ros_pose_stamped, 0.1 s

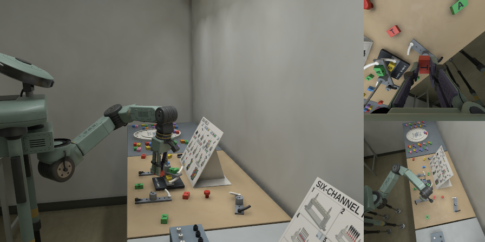R 629 -133 1005, -10 19 -98, -88 -47 0, 23. Base. Camera 252 -1384 1478, 35 91 -20, 93 -37 -2
pose: {position: {x: 0.6287, y: -0.1329, z: 1.0053}, orientation: {x: -0.851, y: 0.514, z: 0.092, w: 0.056}}
gripper: {position: 0.0231}
base: {forward: 0.0000, left: 0.0000, turn_left: 0.000}

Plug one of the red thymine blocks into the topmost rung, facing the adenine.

pose: {position: {x: 0.6240, y: -0.1136, z: 1.0163}, orientation: {x: -0.903, y: 0.418, z: 0.089, w: 0.042}}
gripper: {position: 0.0003}
base: {forward: -0.0001, left: 0.0001, turn_left: 0.000}
